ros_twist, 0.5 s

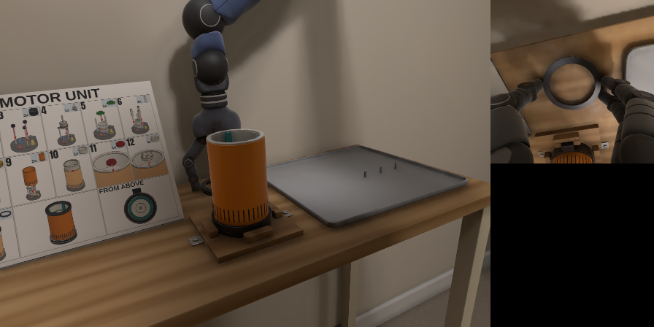R 723 -157 21, -1 -1 -100, -58 -82 1, 104, tips 0 -65 176, 15 62 178, -15 61 178. Base. Camera 163 308 307, 68 -66 -32, -71 -70 -7

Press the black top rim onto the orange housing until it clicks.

twist: {linear: {x: 0.001, y: 0.000, z: 0.007}, angular: {x: 0.00, y: 0.00, z: 0.00}}
gripper: {position: 0.085}
thumb: {thumb_x: 0.000, thumb_y: 0.018, thumb_z: 0.000}
index: {index_x: 0.000, index_y: -0.014, index_z: 0.000}
middle: {middle_x: 0.000, middle_y: -0.014, middle_z: 0.000}
cmd_vel: {linear: {x: 0.000, y: 0.000}, angular: {z: 0.000}}
